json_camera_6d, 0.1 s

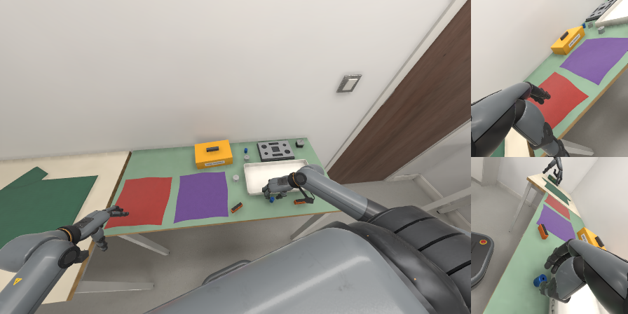R 177 185 735, 0 63 78, -99 -13 10, 25, tips 17 27 123, 25 69 124, 6 69 124, -13 40 66. L -443 263 573, 0 64 77, -8 76 -64, 96, tips 17 13 122, 29 -106 123, 6 -107 125, -13 -41 67. Base. Camera 739, 0 -63 -78
{"right": {"position": [0.177, 0.185, 0.735], "rotation": [-0.164, 0.766, -0.622, -0.986, -0.129, 0.101], "gripper": 0.025, "thumb": [0.017, 0.027, 0.123], "index": [0.025, 0.069, 0.124], "middle": [0.006, 0.069, 0.124], "ring": [-0.013, 0.040, 0.066]}, "left": {"position": [-0.443, 0.263, 0.573], "rotation": [0.997, 0.064, -0.053, -0.083, 0.763, -0.641], "gripper": 0.096, "thumb": [0.017, 0.013, 0.122], "index": [0.029, -0.106, 0.123], "middle": [0.006, -0.107, 0.125], "ring": [-0.013, -0.041, 0.067]}, "base": [0.000, 0.000, 0.000]}

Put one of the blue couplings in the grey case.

{"right": {"position": [0.177, 0.185, 0.735], "rotation": [-0.164, 0.766, -0.622, -0.986, -0.129, 0.102], "gripper": 0.031, "thumb": [0.017, 0.023, 0.124], "index": [0.026, 0.071, 0.125], "middle": [0.006, 0.071, 0.124], "ring": [-0.013, 0.040, 0.067]}, "left": {"position": [-0.443, 0.264, 0.573], "rotation": [0.997, 0.064, -0.053, -0.083, 0.763, -0.641], "gripper": 0.096, "thumb": [0.017, 0.013, 0.122], "index": [0.029, -0.106, 0.123], "middle": [0.006, -0.107, 0.125], "ring": [-0.013, -0.041, 0.067]}, "base": [0.000, 0.000, 0.000]}
